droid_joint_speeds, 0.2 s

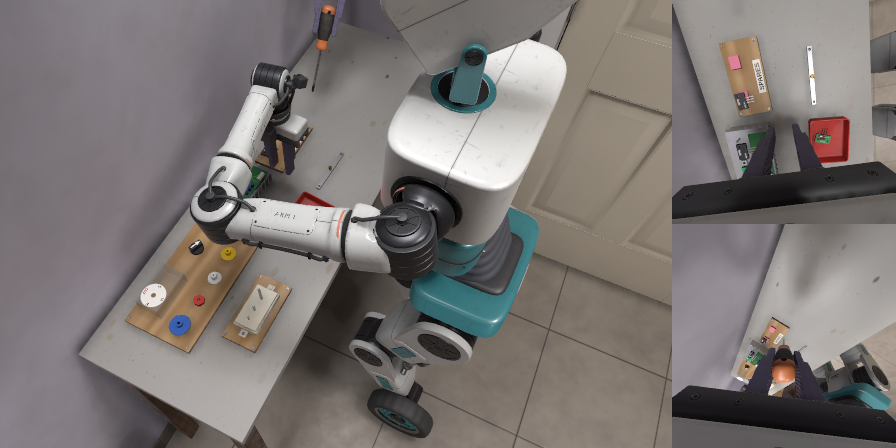R joints 88 63 -78 83 120 -91 87, 481 -291 1009, -4 54 -84, -91 -37 -19, 33. L joints 78 14 -85 93 -101 93 -13, 433 11 864, 0 0 -100, -100 1 0, 32. Torso joints 347. Base. Camera -59 656 1887, 25 -47 -85, -88 -47 -1

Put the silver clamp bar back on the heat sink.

[0.00, 0.00, 0.00, 0.00, 0.00, 0.00, 0.00, 1.00, -0.02, -0.47, -0.05, 0.08, -0.03, 0.06, 0.55, 0.75, 0.000, 0.000, 0.000, 0.00]
